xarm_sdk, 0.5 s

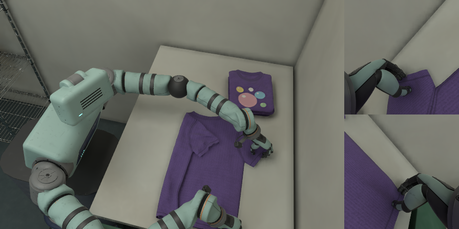R 725 -174 13, 0 0 -100, 100 1 0, 25, tips 13 21 104, 18 58 105, 3 59 105. L 802 145 13, 0 0 -100, -100 0 0, 26, tips 12 -20 104, 17 -58 105, 4 -60 105. Base. Camera 618 -514 1018, -15 60 -79, 97 25 0
right.set_servo_cartesian([724.9, -173.5, 13.0, 179.9, 0.1, 90.3])
right.set_gripper_position(265)
right.move_thumb(12.7, 20.9, 103.9)
right.move_index(17.7, 58.0, 104.8)
right.move_middle(3.5, 59.3, 104.7)
left.set_servo_cartesian([802.0, 144.8, 13.3, -179.8, 0.1, -90.0])
left.set_gripper_position(272)
left.move_thumb(12.4, -20.4, 104.4)
left.move_index(17.4, -57.9, 105.4)
left.move_middle(3.5, -59.7, 104.9)
base.move(0.0, 0.0, 0.0)

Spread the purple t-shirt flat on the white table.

right.set_servo_cartesian([721.7, -173.8, 10.5, 180.0, 0.1, 90.3])
right.set_gripper_position(0)
right.move_thumb(15.9, 47.6, 94.2)
right.move_index(17.0, 38.8, 99.2)
right.move_middle(3.5, 47.3, 102.3)
left.set_servo_cartesian([797.3, 145.4, 9.4, -180.0, 0.2, -90.0])
left.set_gripper_position(0)
left.move_thumb(15.7, -48.5, 94.8)
left.move_index(16.8, -38.0, 99.6)
left.move_middle(3.6, -48.1, 102.2)
base.move(0.2, 0.0, 0.0)
